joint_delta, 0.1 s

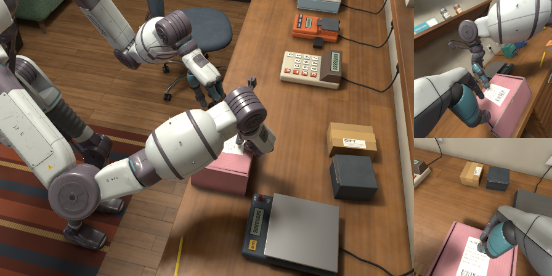R joints 67 22 -40 90 52 -95 50, 726 -20 879, -49 32 -81, 86 4 -51, 0, tips 22 46 153, 24 72 154, 9 54 93. L joints 35 19 -22 133 19 -84 11, 596 52 934, 22 -10 -97, -87 42 -24, 20, tips 21 -30 154, 23 -86 155, 9 -55 93. Torso joints 477. Base. Camera 835 -764 1743, -19 63 -75, 96 29 0

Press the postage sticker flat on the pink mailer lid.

R499500498496498502498505t500500500i497515503m500500500 L495553559518609502465501t500499500i500501500m500500500 B500500500
